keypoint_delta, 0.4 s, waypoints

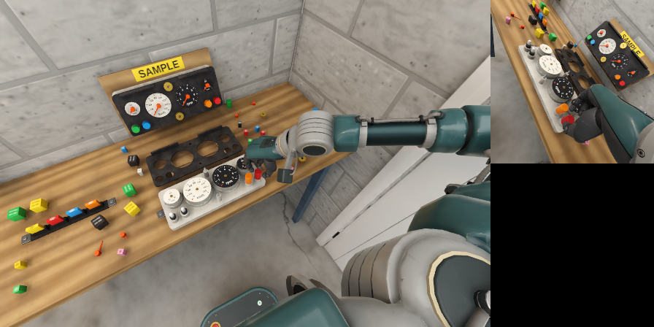R 36 510 326, 0 100 1, -89 -1 46, 13, tips 16 28 124, 16 68 125, 7 43 74, -10 40 65, -21 39 59. Base. Camera 598, 0 82 57, 100 0 0

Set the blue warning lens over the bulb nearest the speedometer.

R578480610516500505511500524t500494501i499504501m500500500r500500501l500500501
